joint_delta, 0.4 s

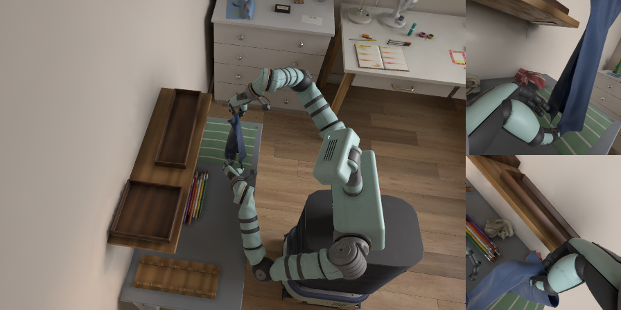R joints 126 77 -56 96 129 -119 87, 571 -220 1106, 2 3 -100, 100 6 2, 0, tips 14 28 105, 17 40 105, 4 37 105. L joints 75 21 -31 103 75 -74 92, 548 -133 899, -28 -80 -53, -95 33 0, 31, tips 13 -17 104, 18 -61 105, 3 -61 106. Torso joints 85. Base. Camera 523 628 2111, 3 -55 -83, -99 -12 4

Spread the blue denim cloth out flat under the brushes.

Rt501519493i499487494m500494497 L500494496496493503499499t500500500i500500501m500500500 B500500500
